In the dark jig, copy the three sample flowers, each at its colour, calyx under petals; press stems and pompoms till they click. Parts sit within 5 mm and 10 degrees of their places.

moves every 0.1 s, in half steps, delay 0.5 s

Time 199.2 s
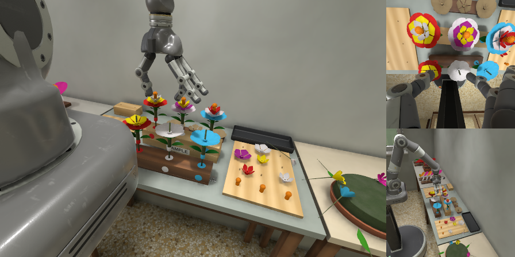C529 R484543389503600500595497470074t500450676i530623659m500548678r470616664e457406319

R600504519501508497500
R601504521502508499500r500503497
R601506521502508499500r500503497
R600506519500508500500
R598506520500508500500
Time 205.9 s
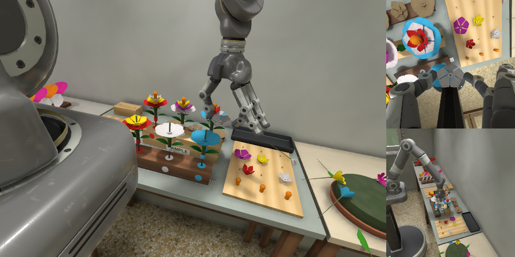C529 R525551372503600499580497440061t500457676i530614666m500541678r470616665e474412328

hold
hold
hold
R499506498
R497512499
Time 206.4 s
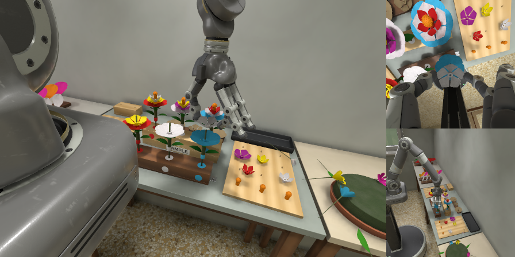C529 R517553370502600498580497440061t500457676i530614666m500541678r470616665e469409325

R497516499499500498500
R500518500
R500520500
R500524500
R500528500
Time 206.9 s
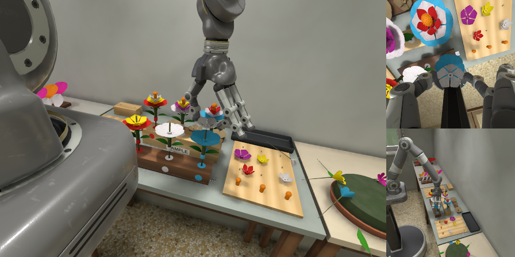C529 R517554370502600498580497440061t500457676i530614666m500541678r470616665e469410325

R500530500
R500518500
R500506500
hold
Rm500496499
